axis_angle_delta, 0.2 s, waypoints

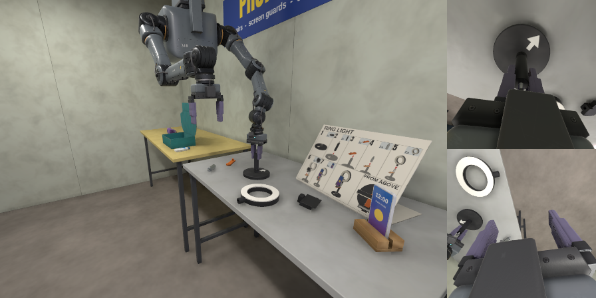R 610 -198 337, 0 0 -100, 0 -100 0, 94. L 475 140 103, 0 0 -100, 92 40 0, 24. Base. Camera 1285 -511 417, -84 47 -25, 49 87 -3

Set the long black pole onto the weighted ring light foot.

right position: 0.0 0.0 0.0
left position: 0.2 -0.1 0.1; rotation: 0.00 0.00 -1.00 28.3; gripper: 0.0
